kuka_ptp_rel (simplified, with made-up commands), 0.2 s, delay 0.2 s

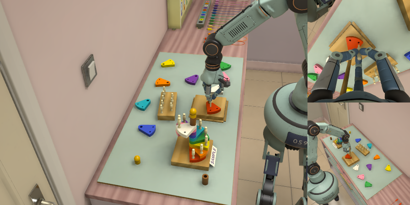R joints 85 16 118 14 46 -22, 23 -412 124, 0 0 -100, 29 -96 0, 5, tips 0 -9 146, 10 5 146, -10 5 146. Torso joints 205. Base. Camera 1140 -315 978, -75 -24 -62, -25 96 -7

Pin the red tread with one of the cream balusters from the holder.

PTP_REL {A1 -0.21, A2 0.95, A3 0.50, A4 0.41, A5 -1.44, A6 -0.35}
GRIP(0.0)
